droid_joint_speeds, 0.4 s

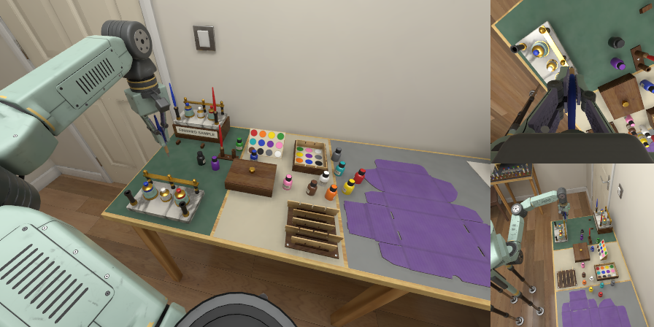R joints -64 112 79 83 69 102 117, 736 179 214, 1 0 -100, 64 -76 0, 8. Torso joints 572. Base. Camera 238 -9 547, 73 -8 -68, -11 -99 0

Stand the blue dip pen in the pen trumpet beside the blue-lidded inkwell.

[-0.47, -0.09, -0.07, 0.14, 0.07, 0.02, 0.33, 0.94, 0.000, 0.000, 0.000, 0.000]
